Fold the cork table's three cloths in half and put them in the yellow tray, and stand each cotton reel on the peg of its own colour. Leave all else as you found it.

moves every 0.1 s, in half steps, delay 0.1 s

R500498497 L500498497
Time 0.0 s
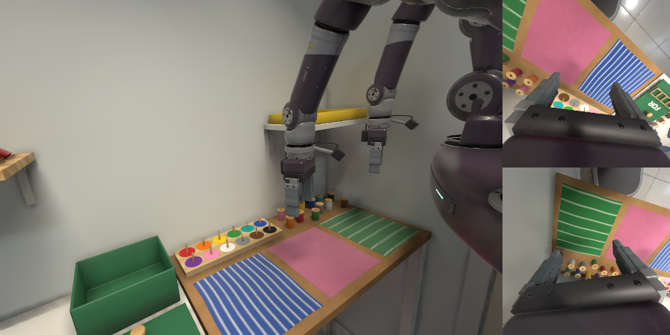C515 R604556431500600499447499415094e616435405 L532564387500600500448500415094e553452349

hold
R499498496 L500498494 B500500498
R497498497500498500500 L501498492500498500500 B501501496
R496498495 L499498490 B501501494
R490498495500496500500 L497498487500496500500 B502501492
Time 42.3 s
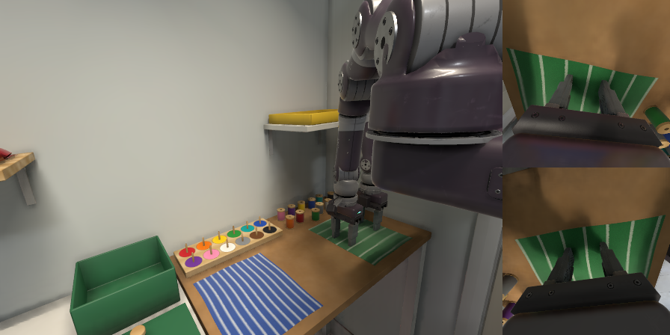C515 R603611435500600500555500416050e602484436 L574611418500600501445500583050e569489391

hold
hold
R497504497501500502497 L496504493498502501497
hold
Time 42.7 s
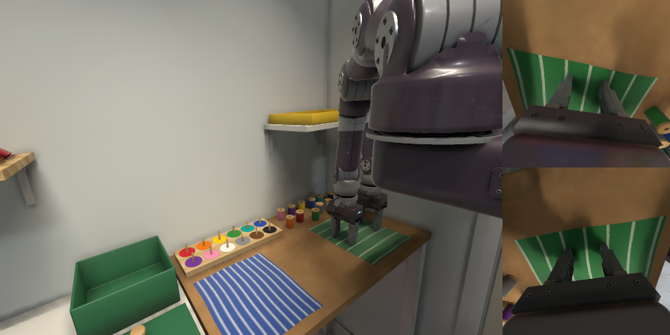C515 R603611435500600500555500416050e602484436 L574611418500600501445500583050e569489391

R499504498501500502497 L496504493500500500497
R497504500503500500497
R497504500503502500497 L496504495498500501497
R496504501501502502497
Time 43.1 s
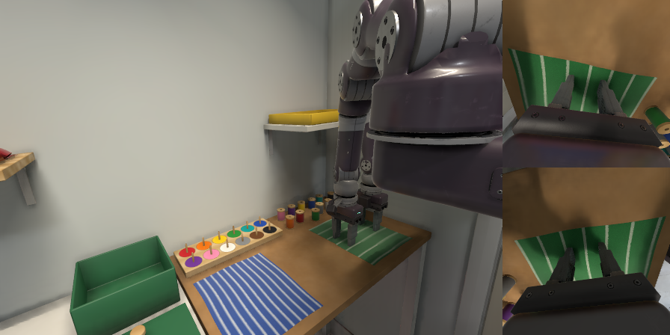C515 R603611435500600500555500417045e602484436 L574611417501600501445500584045e569489391

R497504503501500502497 L496504495500500500497
R497504503501500502497 L496504495500500500500
R497504503503500500497 L498504494498500501497
R498504501503500500497
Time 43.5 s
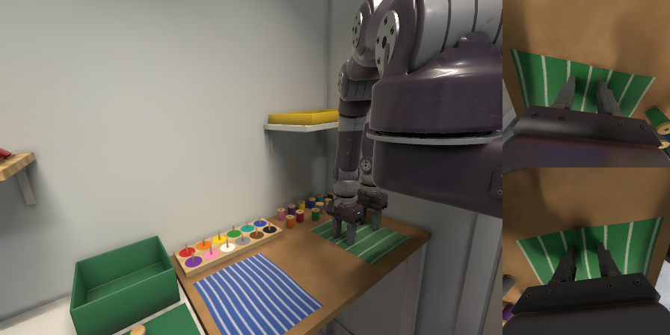C515 R603611435500600499555499416040e603484436 L573611417500600501445500584040e569489391

R497504500501500502497 L499504496500500500497
R498504501501500502497
R497504503503500500497 L497504497500500500497
R497504503503502500497
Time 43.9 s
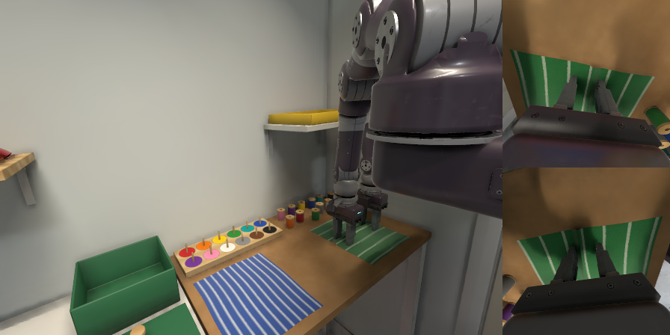C515 R603611435500600500555499417036e603484436 L573611417500600500445500584035e569489391

R497504503501500502497 L497504497498500501497
R497504503501500502497
R497504503503500500497 L499504496500500500497
R498504501503500500497
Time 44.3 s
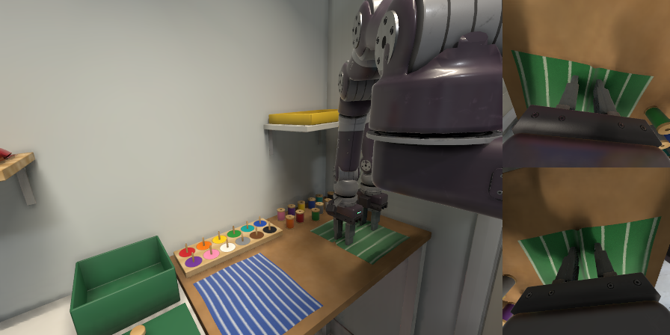C515 R603611435500600500555499416031e603484436 L573611417500600500446500584030e569489391

R498504501501500502497 L499504496500500500497
R497504503501500502497
R497504503503500500497 L497504497500500500497
R497504503503500500497
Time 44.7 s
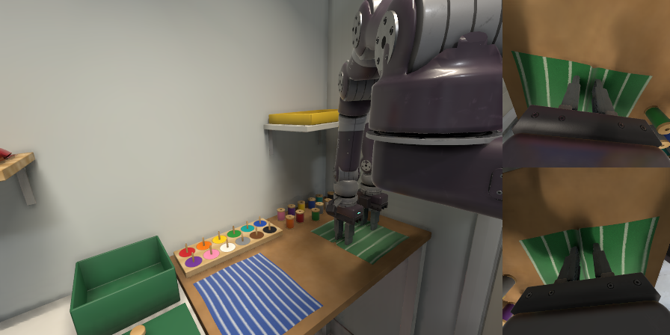C515 R603611435500600499555499417027e603484436 L573611417500600500446500584026e569489391

R497504503501500502497 L497504497500500500497
R497504503501502502497
R497504503503502500497 L499504496498500501497
R497504503503500500497
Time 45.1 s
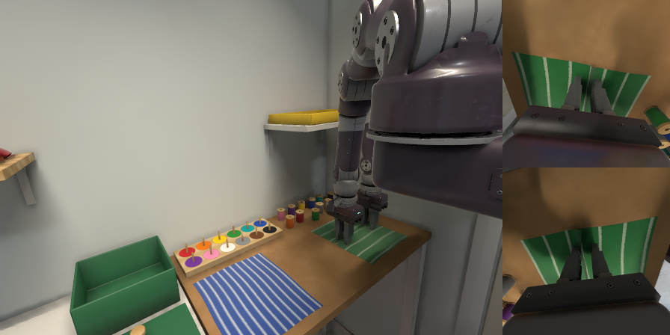C515 R603611435500600500555500416022e603484436 L573611417500600501446500584021e569489391

R497504503501500502497 L497504497500500500497
R497504503501500502497
R498504501503500500497 L499504496500498500497
R498504501503500500497
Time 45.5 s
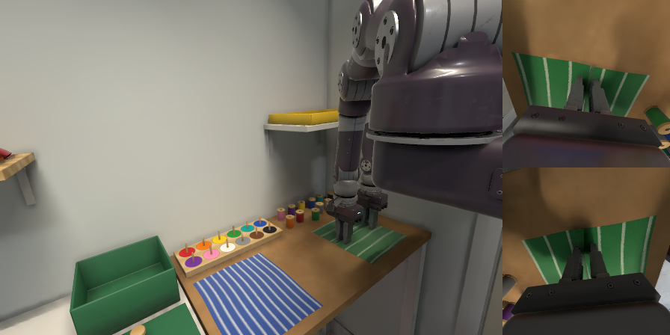C515 R603611435500600500555500416018e603484436 L573611417500600500446500584016e569489391

R498504501501500502497 L497504497500500500497
R498504501500500500497
R498504501500500500497 L497504497498500501497
R500504500503500500497
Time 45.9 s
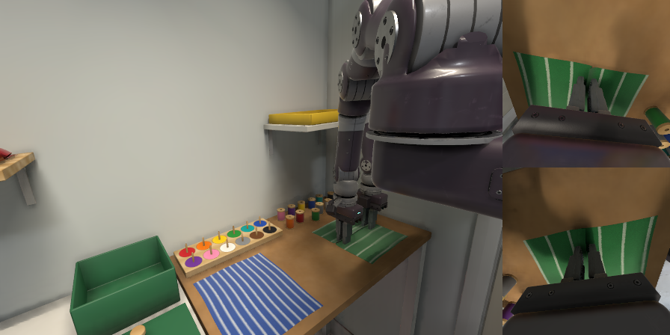C515 R603611435500600500555500416013e603484436 L573611417500600500445500584012e569489391

R500504500503500500497 L499504496500500500497
hold
R500504497500500500497
hold
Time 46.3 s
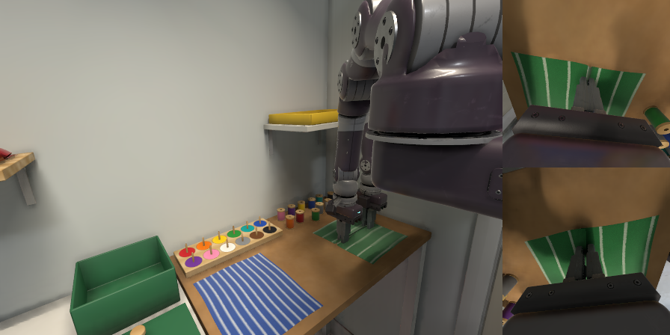C515 R603611436500600501555500416009e603484436 L573611417500600501445500584002e569489391

R503504495500500500497 L500504494498500501497
hold
L500504494500500500500
L500504494500500500506
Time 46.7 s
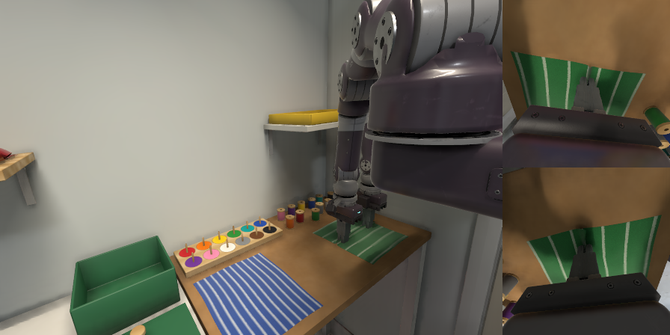C515 R603611436499600501555501416002e603484436 L573611417500600500445500584002e569489391

hold
R502504493499500498506
hold
hold
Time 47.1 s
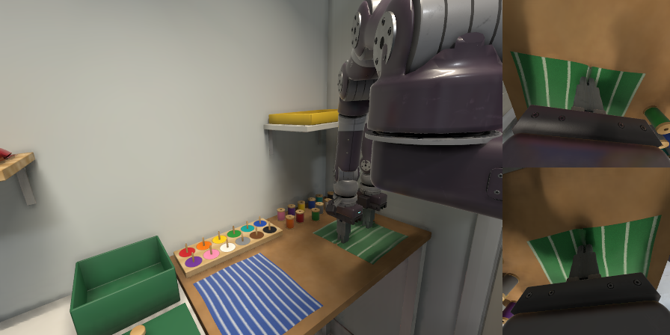C515 R603611436500600501555501416002e603484436 L573611417500600501445499584002e569489391

hold
hold
R503504495500500500527 L500504494500500500527
hold
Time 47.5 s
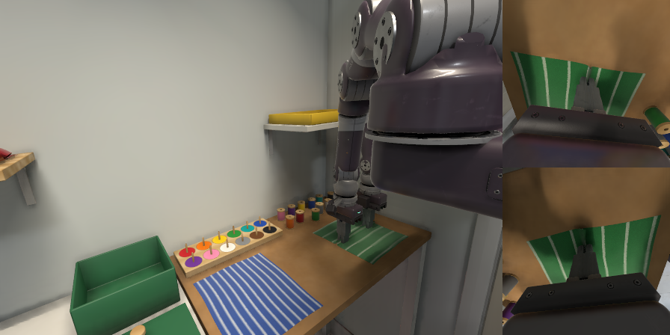C515 R603611436500600501555501416017e603484436 L573611417500600501445499584002e569489391

hold
hold
R504504492499500498500
hold
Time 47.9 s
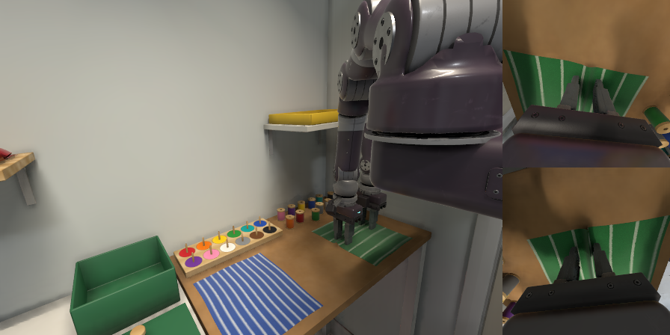C515 R603611436499600501555501416028e603484436 L573611418500600501445499584029e569489391

hold
R505494488 L502494490
R507484486 L502484487
R502484493 L502484493
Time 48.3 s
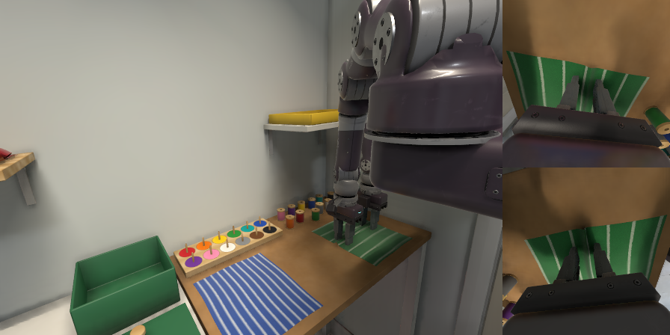C515 R603610435500600500555500416029e603483436 L574610417500600500445499584029e569488391

hold
hold
hold
hold
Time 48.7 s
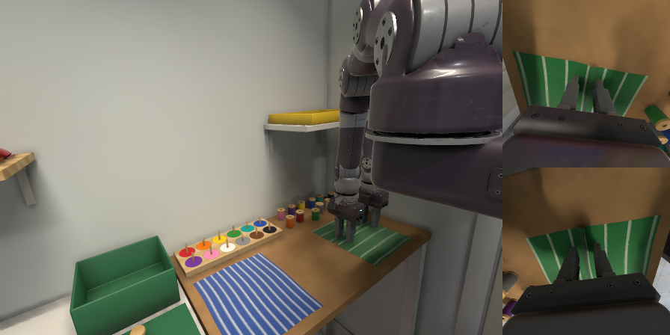C515 R603609435500600500555500416029e603482435 L574609416500600500445499584029e569486391

hold
R500498497500500500529 L500498497500500500529
hold
hold
